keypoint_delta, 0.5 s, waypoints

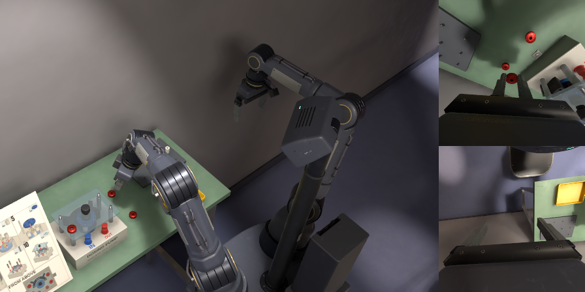R 254 1223 1399, 0 100 0, -74 0 -67, 110. L -151 1377 1167, -30 95 7, -24 -1 -97, 24. Base. Camera 1479, 9 71 70, 99 -12 0

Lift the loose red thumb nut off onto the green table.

R500500500499500499499500499 L488582479517501564525501507 B500500500
